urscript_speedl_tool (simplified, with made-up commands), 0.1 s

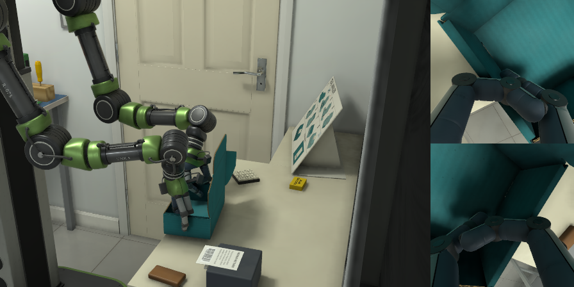R -76 744 1176, 25 92 -30, 40 -38 -83, 5, tips 0 -27 148, 12 -22 97, -12 13 146. L -35 748 1368, 25 95 -20, -79 8 -61, 0, tips 0 6 143, 12 18 86, -12 -12 146. Base. Camera 1563, 0 39 92, 100 -1 0

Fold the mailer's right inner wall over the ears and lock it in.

right: speedl(in_tool([0.000, 0.011, -0.005, 0.51, 0.38, 0.19]), a=5)
right: rq_move(247)
right: set_thumb([0.000, 0.000, 0.000])
right: set_index([0.000, 0.000, 0.000])
right: set_middle([0.000, 0.000, 0.000])
left: speedl(in_tool([0.000, 0.000, 0.000, 0.00, 0.00, 0.00]), a=5)
left: rq_move(255)
left: set_thumb([0.000, 0.000, 0.000])
left: set_index([0.000, 0.000, 0.000])
left: set_middle([0.000, 0.000, 0.000])
set_base([0.000, 0.000, 0.00])
